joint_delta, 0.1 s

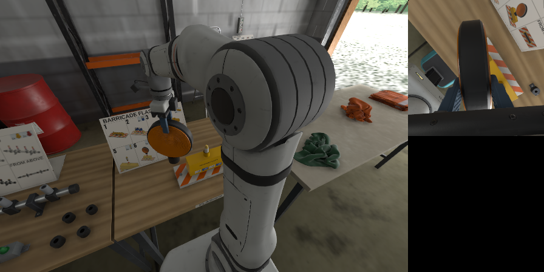R joints -9 3 102 0 75 -51, 477 70 1206, 0 0 -100, 87 -49 -1, 40. Torso joints 519. Base. Camera 2 118 1559, 69 -29 -66, -38 -92 0

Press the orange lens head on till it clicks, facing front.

R589491468499543262490 B500500500
